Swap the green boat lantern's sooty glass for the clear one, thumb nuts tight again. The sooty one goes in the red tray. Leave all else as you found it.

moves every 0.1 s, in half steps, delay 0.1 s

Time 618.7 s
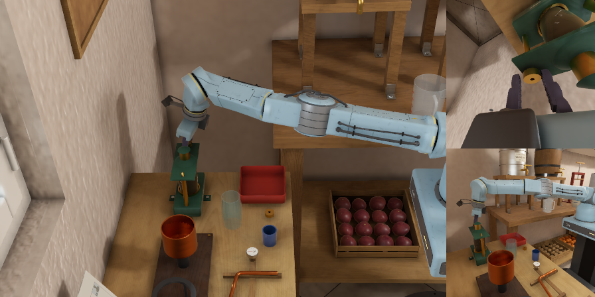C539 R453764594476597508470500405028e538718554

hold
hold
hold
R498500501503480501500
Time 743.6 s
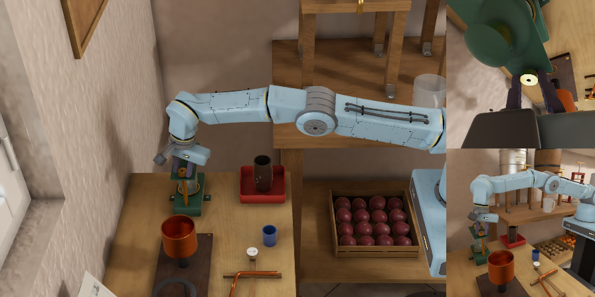C539 R448763559478598497587518455026e539709545

R510502508483598492500
R510502507490590492500
R509502505494568492500
R506500504496542495515
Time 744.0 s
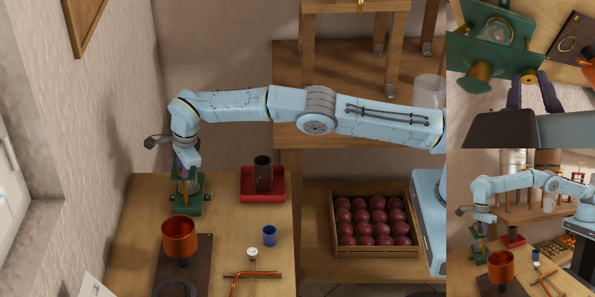C539 R450763561481598498535505406025e539709544

R504500505497522499500
R501500506
R497500508503484501500
R492498512503462503500
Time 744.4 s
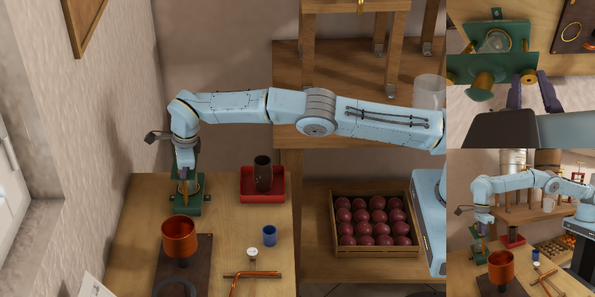C539 R450763561482598499515502401025e539710543

R489498509507436506500
R486498498510414508500
R485498487516402510500
R488498488523398507500
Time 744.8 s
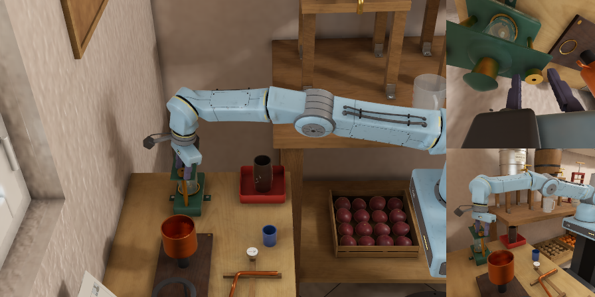C539 R448763562480598496556509418040e538713547

R493496485530396504500
R496498482538396500500
R499498483540398495500
R501502482538398491500
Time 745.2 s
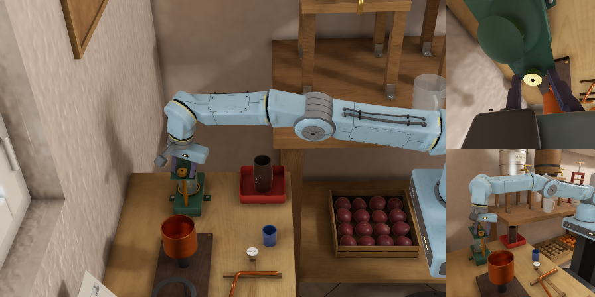C539 R446763559478598502596522484040e538714545

R503506483530398489500
R508502483519400489500
R510502489514402487500
R513500490510404489500
